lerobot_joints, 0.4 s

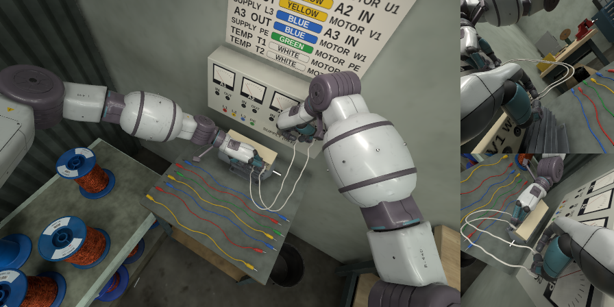R joints 101 31 -71 79 79 -83 -51, 845 -138 296, 26 -41 -87, 5 91 -41, 0, tips 25 44 134, 28 70 136, 9 56 80. L joints 105 34 -116 85 19 27 50, 760 -51 139, 22 -56 -80, -3 81 -58, 0, tips 25 -44 133, 27 -69 136, 9 -56 79. Torso joints 504. Base. Camera 336 -116 879, 49 20 -85, 49 -87 8
{"right_j1.pos": 100.8, "right_j2.pos": 31.5, "right_j3.pos": -71.4, "right_j4.pos": 79.0, "right_j5.pos": 78.8, "right_j6.pos": -83.2, "right_j7.pos": -50.6, "right_grip.pos": 0, "right_thumb_x.pos": 25.3, "right_thumb_y.pos": 44.0, "right_thumb_z.pos": 133.9, "right_index_x.pos": 28.0, "right_index_y.pos": 70.0, "right_index_z.pos": 136.0, "right_middle_x.pos": 8.8, "right_middle_y.pos": 55.9, "right_middle_z.pos": 79.8, "left_j1.pos": 105.1, "left_j2.pos": 34.2, "left_j3.pos": -115.7, "left_j4.pos": 84.8, "left_j5.pos": 18.6, "left_j6.pos": 26.9, "left_j7.pos": 49.9, "left_grip.pos": 0, "left_thumb_x.pos": 25.2, "left_thumb_y.pos": -44.0, "left_thumb_z.pos": 133.2, "left_index_x.pos": 27.2, "left_index_y.pos": -68.8, "left_index_z.pos": 135.7, "left_middle_x.pos": 8.8, "left_middle_y.pos": -55.9, "left_middle_z.pos": 78.8, "t1.pos": 503.7, "forward.pos": 0.0, "left.pos": 0.0, "turn_left.pos": 0.0}

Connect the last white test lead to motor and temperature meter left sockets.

{"right_j1.pos": 100.9, "right_j2.pos": 30.8, "right_j3.pos": -71.4, "right_j4.pos": 77.4, "right_j5.pos": 78.7, "right_j6.pos": -83.0, "right_j7.pos": -51.5, "right_grip.pos": 0, "right_thumb_x.pos": 25.3, "right_thumb_y.pos": 56.9, "right_thumb_z.pos": 127.9, "right_index_x.pos": 29.4, "right_index_y.pos": 57.0, "right_index_z.pos": 128.8, "right_middle_x.pos": 8.8, "right_middle_y.pos": 55.3, "right_middle_z.pos": 78.6, "left_j1.pos": 105.1, "left_j2.pos": 33.9, "left_j3.pos": -115.6, "left_j4.pos": 83.7, "left_j5.pos": 18.6, "left_j6.pos": 27.3, "left_j7.pos": 50.0, "left_grip.pos": 0, "left_thumb_x.pos": 26.6, "left_thumb_y.pos": -59.8, "left_thumb_z.pos": 125.1, "left_index_x.pos": 31.0, "left_index_y.pos": -53.7, "left_index_z.pos": 126.5, "left_middle_x.pos": 8.8, "left_middle_y.pos": -55.8, "left_middle_z.pos": 78.5, "t1.pos": 504.1, "forward.pos": 0.0, "left.pos": 0.1, "turn_left.pos": 0.0}
